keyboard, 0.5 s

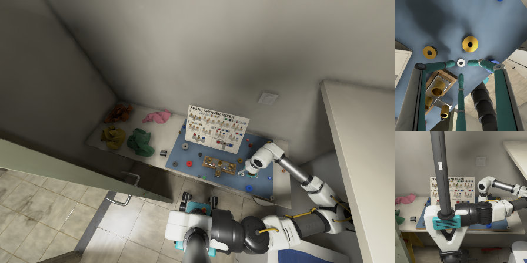R 310 915 214, 0 100 0, -17 0 -99, 37, tips 0 -25 200, 22 13 200, -21 12 200. Base. Camera 1831, -1 86 51, 100 1 0

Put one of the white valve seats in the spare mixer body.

> a1 f10
